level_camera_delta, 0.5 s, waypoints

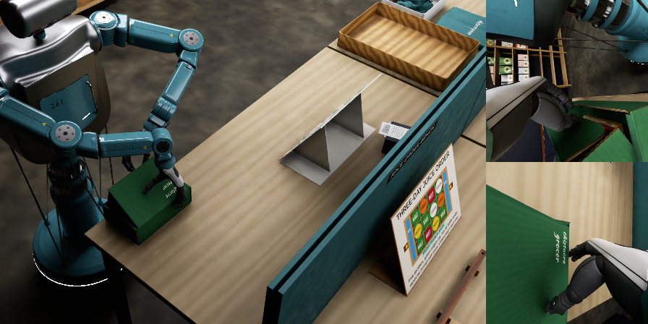R -212 1394 1198, -50 82 -27, 86 52 -1, 96, tips 12 -9 123, 22 106 124, 4 107 125. L -300 1373 1304, 11 77 -63, 99 -4 13, 14, tips 17 -33 124, 21 -62 125, 4 -62 125. Base. Camera 2300, 3 71 70, 100 -4 0

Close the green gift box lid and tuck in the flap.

R496512507518527487500t510502501i500500501 L493526506500500500507t496507501i499501499m500500500 B500500500
